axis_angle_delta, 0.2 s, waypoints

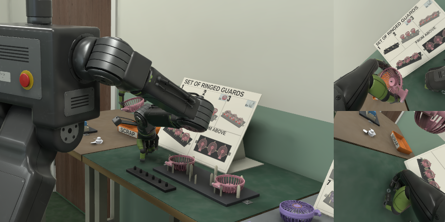R 508 10 -3, 0 -1 -100, 85 53 0, 8, tips 18 30 106, 18 64 108, 6 43 74, -10 40 66, -21 39 59. L 569 105 192, 24 -6 -97, -90 35 -25, 81, tips 15 2 125, 23 -94 126, 6 -96 126, -10 -43 56, -22 -42 51. Base. Camera -819 -929 555, 82 52 -22, 54 -84 3

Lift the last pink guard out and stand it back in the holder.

right position: 0.0 0.0 0.0; rotation: 0.81 -0.51 0.30 0.2; gripper: 0.1; thumb: 0.0 0.5 0.0; index: 0.1 -1.0 0.0; middle: 0.0 0.0 0.0; ring: 0.0 0.0 -0.1; little: -0.1 0.0 0.0
left position: 0.0 0.0 -0.1; rotation: -0.48 -0.45 -0.76 0.8; gripper: 6.7; thumb: 0.1 -3.4 -0.1; index: -0.1 1.4 0.1; middle: -0.1 1.9 -0.2; ring: 0.0 0.0 0.0; little: 0.1 0.1 0.1
base: 0.0 0.0 0.0
